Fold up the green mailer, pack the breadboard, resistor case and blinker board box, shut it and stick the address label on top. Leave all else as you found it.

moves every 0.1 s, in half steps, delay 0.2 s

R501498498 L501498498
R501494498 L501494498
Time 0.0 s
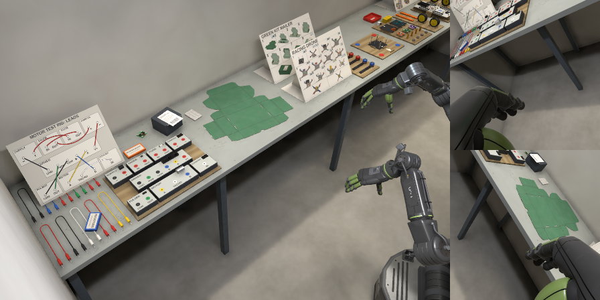C544 R657777590500600500406499534096t515488623i521606624m504606625r487607622l472604602e736774607 L623798493500600499594500467096t515512623i521394624m504394625r487393622l472396602e654782416

R503486499e500488500 L503486499e500488500
R503474499e502476501 L503474499e500476500
R504462497e500464500 L503462499e500464500
R504454497e498458499 L501454498e500458500
R501444498e495452496 L501446498e501454503
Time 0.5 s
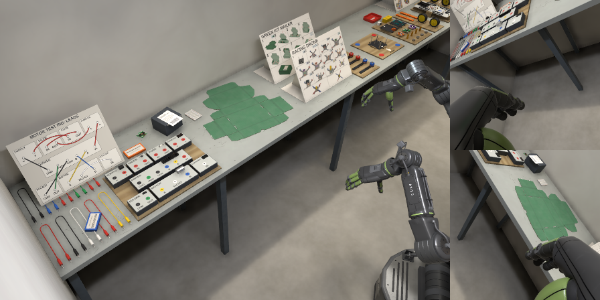C544 R657773590500600500406500534096t515488623i521606624m504606625r487607622l472604602e736771606 L623794493500600499594500467096t515512623i521394624m504394625r487393622l472396602e654779416

R501450498e497456496 L501450498e501456503
R502456496e498460499 L504456497e500460500
R503458499e500460500 L504460497e500462500
R503460499e500462500 L501462498e500462500
R501462498e499464502 L501464498e500464500
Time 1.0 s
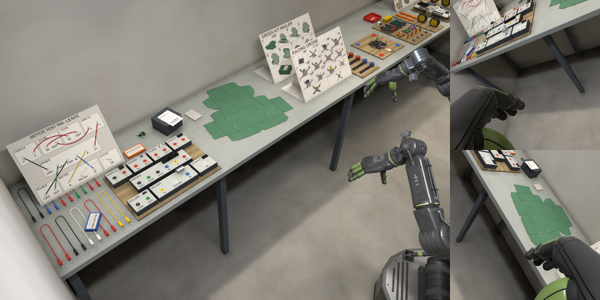C544 R657760590500600500406500534096t515488623i521606624m504606625r487607622l472604602e736759606 L623781493500600499594500467096t515512623i521394624m504394625r487393622l472396602e654768417

R501460498e499462502 L503460499e498462499
R501454498e500456500 L503454499e499458502
R504454497e500456500 L501454498e500458500
R504456497e500458500 L502456496e500458500
R503458499e500460500 L504458497e500460500
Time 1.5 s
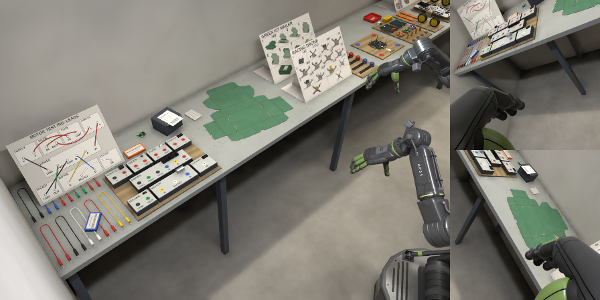C544 R657749590500600500406500534096t515488623i521606624m504606625r487607622l472604602e736748606 L623770493500600499594500467096t515512623i521394624m504394625r487393622l472396602e654757416

R501458498e498460499 L503458499e500460500
R501458498e498460499 L501458498e499460502
R504458497e499462502 L501458498e500460500
R504462497e501462503 L503462499e498462499
R503472499e502466505 L503472499e497466496
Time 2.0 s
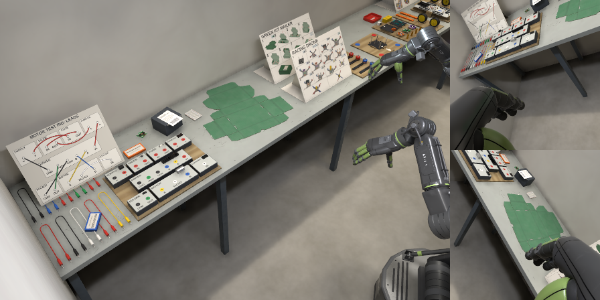C544 R657738590500600500406500534096t515488623i521606624m504606625r487607622l472604602e736737606 L623759493500600499594500467096t515512623i521394624m504394625r487393622l472396602e654745416

R503484499e501480503 L502484496
hold
L503498499
R502494496
hold
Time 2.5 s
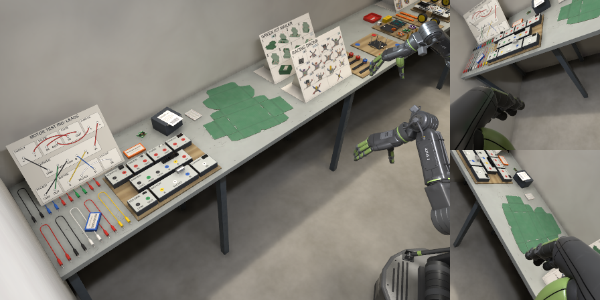C544 R657734590500600500406500534096t515488623i521606624m504606625r487607622l472604602e737730607 L623755493500600499594499467096t515512623i521394624m504394625r487393622l472396602e654739416

hold
hold
R499498493497500501500
R496502485489498504500
R490504475482498505500
R486506465475498506500
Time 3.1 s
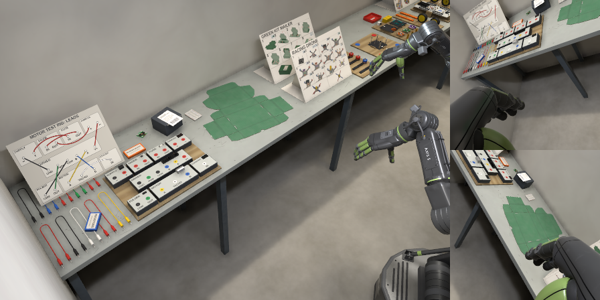C544 R657733589499600498406500533096t515488623i521606624m504606625r487607622l472604602e736730607 L623754493500600499594500467096t515512623i521394624m504394625r487393622l472396602e654739416

R483506452467496509500
R483504443457496511500
R482500434449498509500
R483492428439500507500e493528510
R487482425429500504500e497530512
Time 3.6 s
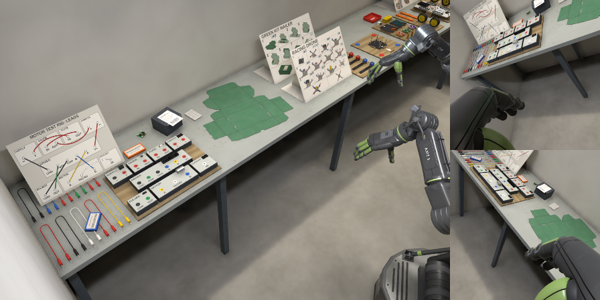C544 R652735576492594468405502530096t515488623i521606624m504606625r487607622l472604602e735735608 L623754493500600499594500467096t515512623i521394624m504394625r487393622l472396602e654738416

R491470425420500502500
R498458428410502497500
R502442439403504490500
R505426456395504483500
R508416479388502476500
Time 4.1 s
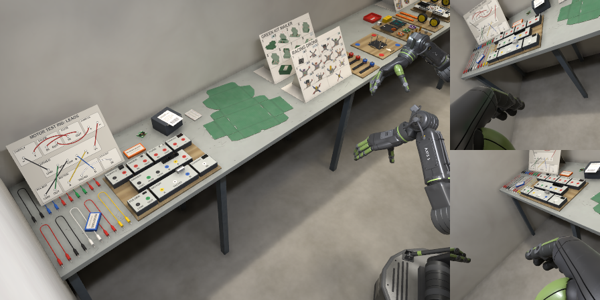C544 R649726554491549413405522522096t515488623i521606624m504606625r487607622l472604602e733744612 L623754493500600499594500467096t515512623i521394624m504394625r487393622l472396602e654738416

R508410506382500469500
R507408537377498460500
R501416567372494453500
R496430593371490450500
R492448607374486449500
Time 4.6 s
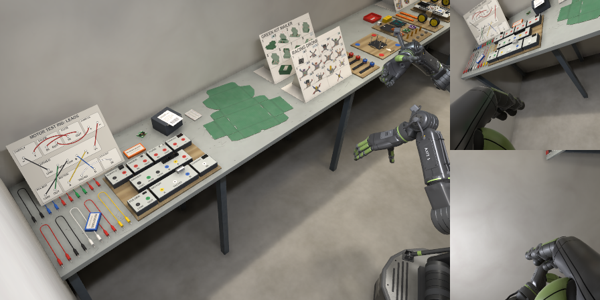C544 R650699555489447416418553478096t515488623i521606624m504606625r487607622l472604602e735757615 L623754493500600499594500467096t515512623i521394624m504394625r487393622l472396602e654738416

R488464600380480450500
R482478580390478452500
R478490556402478456500
R472504531413478454500
R468520511421478452500
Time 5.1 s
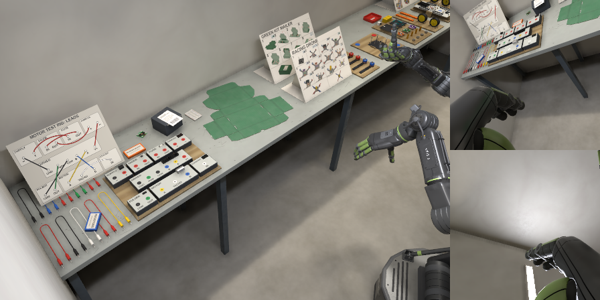C544 R645687584456410501449523417096t515488623i521606624m504606625r487607622l472604602e739768617 L623754493500600499594500467096t515512623i521394624m504394625r487393622l472396602e654738416

R469534496425480449500e500478500
R469554485431482445500e498480499 Le500496500
R473574474436482439500e503476499
R480586466440484436500e506480501
R493592459445486434500e503478499
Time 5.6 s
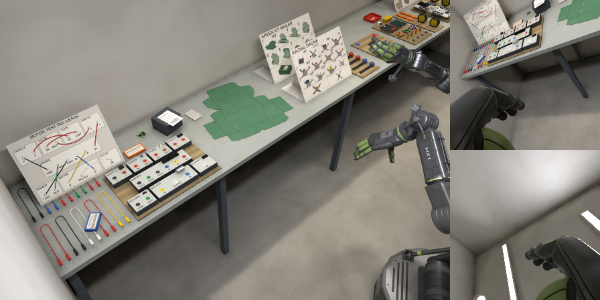C544 R634699587418459540466478408096t515488623i521606624m504606625r487607622l472604602e740763617 L623754493500600499594500467096t515512623i521394624m504394625r487393622l472396602e654738416

R505600452449488434500e501480498
R519606451453492431500e503484499
R532602455457494433500e509482500
R546594460460496435500
R556586467462500436500
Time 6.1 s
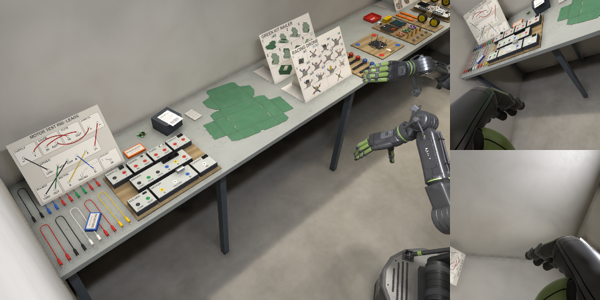C544 R634729576412534533454460421096t515488623i521606624m504606625r487607622l472604602e741758617 L623754493500600499594500467096t515512623i521394624m504394625r487393622l472396602e654738416

R562578472463502438500
R567566476467504443500
R568554479470504446500
R567542481474504452500
R563534483478504457500
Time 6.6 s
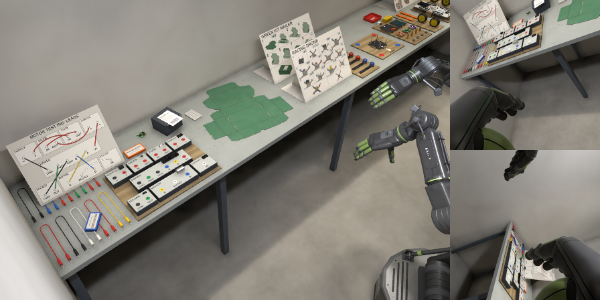C544 R651754567447584513432468434096t515488623i521606624m504606625r487607622l472604602e744756618 L623754493500600499594500467096t515512623i521394624m504394625r487393622l472396602e654738416

R558526485483504461500
R553518487485502466500
R545514490489502473500
R535510492492502479500
R526504492494500484500
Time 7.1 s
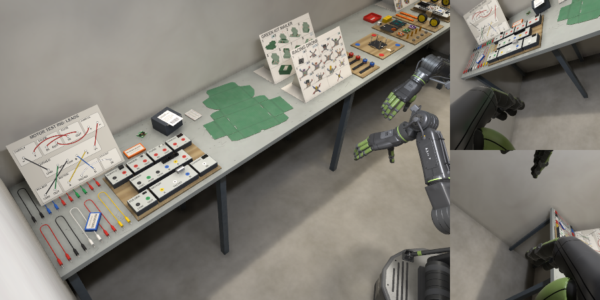C544 R668763563482598497421484441096t515488623i521606624m504606625r487607622l472604602e747757618 L623754493500600499594500467096t515512623i521394624m504394625r487393622l472396602e654738416

R516500494
R506498496499500497500
hold
R501498498
hold
hold
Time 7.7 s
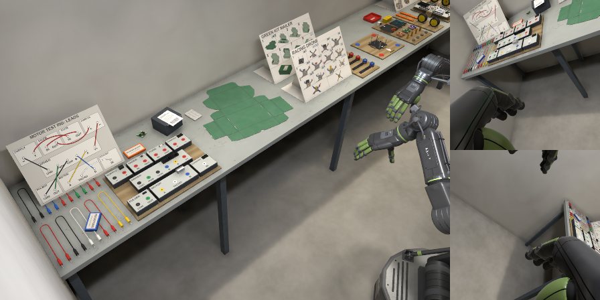C544 R673764562491599494419490442096t515488623i521606624m504606625r487607622l472604602e748757619 L623754493500600499594500467096t515512623i521394624m504394625r487393622l472396602e654738416

hold
hold
R504496497
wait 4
B503502498
B508505494
B514508491
B519511488
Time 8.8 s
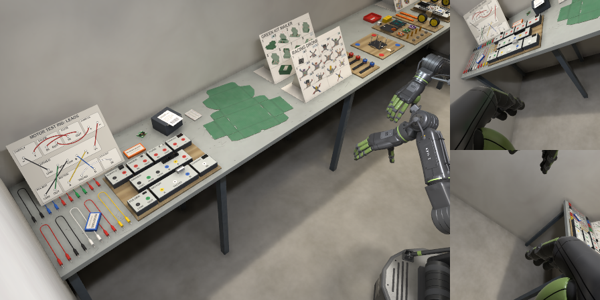C544 R673764562491599494419489442096t515488623i521606624m504606625r487607622l472604602e748757618 L623754493500600499594500467096t515512623i521394624m504394625r487393622l472396602e653738416

B523514485
B528516482
B532519479
B536521476
B540523473
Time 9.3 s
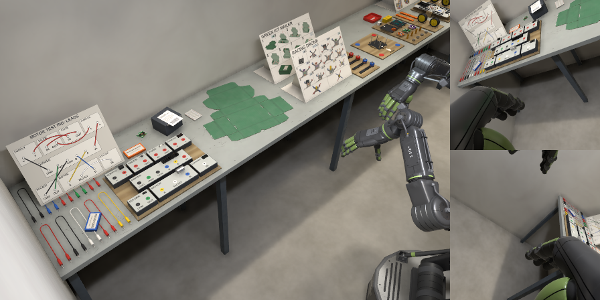C544 R665764564491599494416489446096t515488623i521606624m504606625r487607622l472604602e742756616 L611754497500600499592500462096t515512623i521394624m504394625r487393622l472396602e638738419

B544525471
B547527469
B550528466
B553530464
B556532463
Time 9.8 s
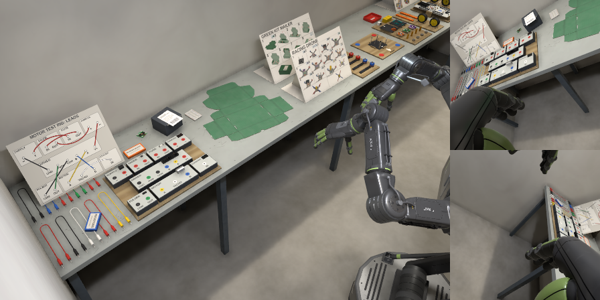C544 R648764569490599495411489456096t515488623i521606624m504606625r487607622l472604602e730757613 L587754508500600499588500452096t515512623i521394624m504394625r487393622l472396602e606738427

B558533462
B560533461
B562534460
B563535459
B563535458
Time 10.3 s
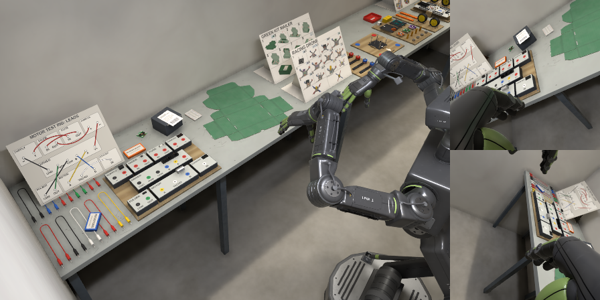C544 R625764578490599497406489469096t515488623i521606624m504606625r487607622l472604602e713757610 L557754526500600499580500440096t515512623i521394624m504394625r487393622l472396602e564738444

B563535458
B564535458
B563535459
B562535459
B560534460
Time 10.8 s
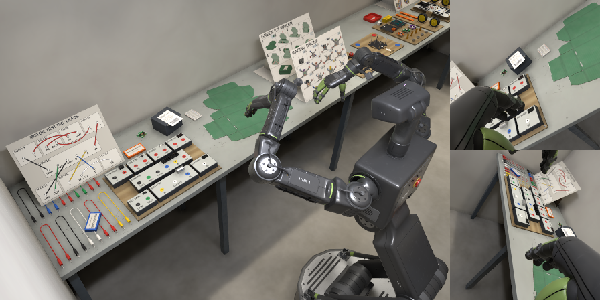C544 R602764592490599498402490484096t515488623i521606624m504606625r487607622l472604602e694757610 L526754552500600499570500428096t515512623i521394624m504394625r487393622l472396602e520738470

B559533461
B557532463
B554531464
B552529466
B549527468
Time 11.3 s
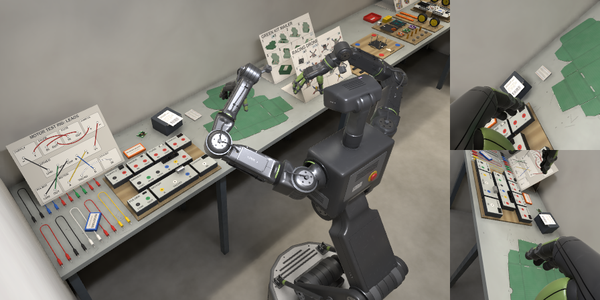C544 R582764609490599500401490499096t515488623i521606624m504606625r487607622l472604602e676756612 L501754581500600499558500419096t515512623i521394624m504394625r487393622l472396602e483738500

B545526470
B541524472
B537521475
B533519478
R504498497 B529517481
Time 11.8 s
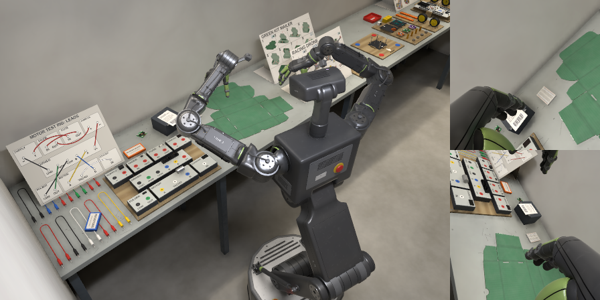C544 R568764624490599501401490511096t515488623i521606624m504606625r487607622l472604602e662756616 L485754606500600499548499412096t515512623i521394624m504394625r487393622l472396602e457738528

B525515484
B520512487
B515509490
B510506493
L504496495 B505503496
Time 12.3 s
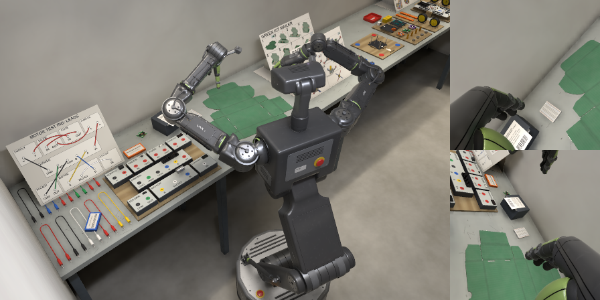C544 R561764634490599502402490518096t515488623i521606624m504606625r487607622l472604602e654756619 L477754621500600499542499409096t515512623i521394624m504394625r487393622l472396602e443738545

hold
hold
hold
hold
hold
